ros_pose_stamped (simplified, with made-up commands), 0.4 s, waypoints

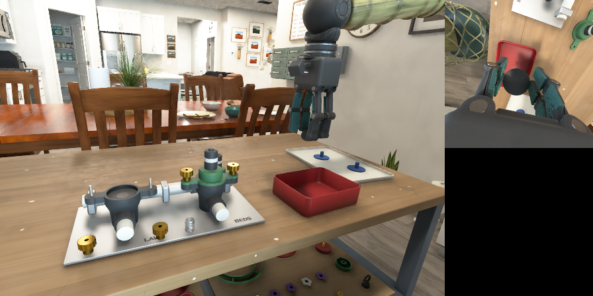R 568 -42 983, 0 1 -100, 98 -21 0, 52. Camera 221 424 1105, 79 -53 -31, -55 -83 4
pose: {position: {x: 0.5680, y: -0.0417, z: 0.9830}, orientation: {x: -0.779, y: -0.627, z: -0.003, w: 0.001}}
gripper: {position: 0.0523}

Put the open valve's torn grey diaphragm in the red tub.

pose: {position: {x: 0.5531, y: -0.0989, z: 0.9291}, orientation: {x: -0.757, y: -0.654, z: 0.000, w: -0.002}}
gripper: {position: 0.0482}
